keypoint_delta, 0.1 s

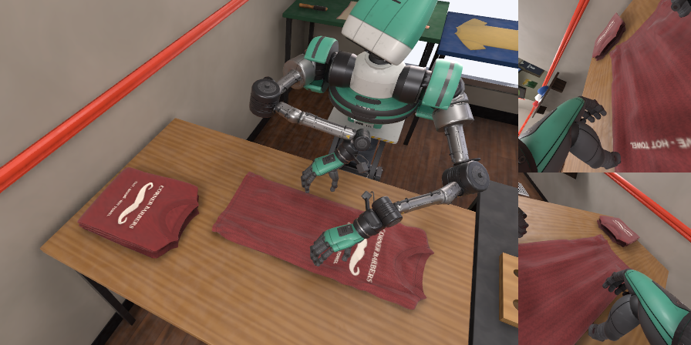R 183 859 702, -4 99 -9, -100 -4 -2, 71, tips 15 4 125, 21 90 125, 4 90 125, -13 91 121, -27 90 109. L 185 878 460, -12 96 -25, 99 11 -3, 72, tips 15 -4 125, 21 -90 125, 4 -91 125, -12 -91 121, -28 -92 108. Base. Camera 1746, -2 74 67, 100 3 0

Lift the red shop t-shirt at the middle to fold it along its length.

R513508494503501490494501505t500500500i500499500m500500500r500500500l499503499 L476506513493496486503501505t500500500m500500500r500500500l500500500 B500500500
